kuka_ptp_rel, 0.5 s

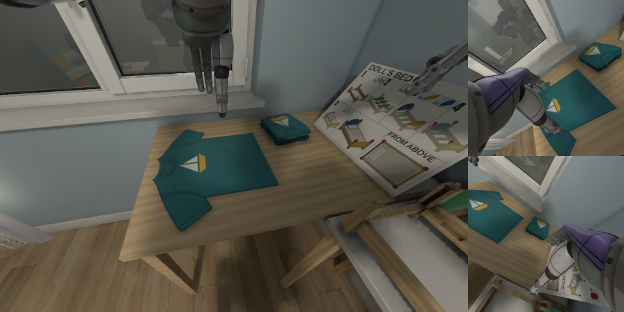R joints 79 130 -21 121 122 -63 13, 357 -387 1089, 0 0 -100, 100 0 0, 96, tips 15 -12 123, 21 106 124, 4 106 125, -13 107 122. L joints 151 16 -80 103 81 -99 85, 485 -44 1075, 0 0 -100, -100 0 0, 88, tips 15 5 124, 21 -97 126, 4 -98 125, -12 -99 122. Torso joints 298. Base. Head -12 42. Camera 201 -17 1186, 72 -15 -67, -20 -98 0

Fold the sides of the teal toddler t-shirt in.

R: PTP_REL {A1 0.00, A2 0.00, A3 0.05, A4 -0.05, A5 0.03, A6 -0.05, A7 -0.02}
L: PTP_REL {A1 -5.41, A2 10.10, A3 -2.44, A4 8.18, A5 -4.86, A6 3.67, A7 -1.88}
L: GRIP(58.6)
L: SET_thumb({thumb_x 0.1, thumb_y -17.5, thumb_z -0.4})
L: SET_index({index_x -0.1, index_y 11.4, index_z 0.1})
L: SET_middle({middle_x 0.1, middle_y 9.4, middle_z 0.0})
L: SET_ring({ring_x 0.1, ring_y 12.7, ring_z 0.0})
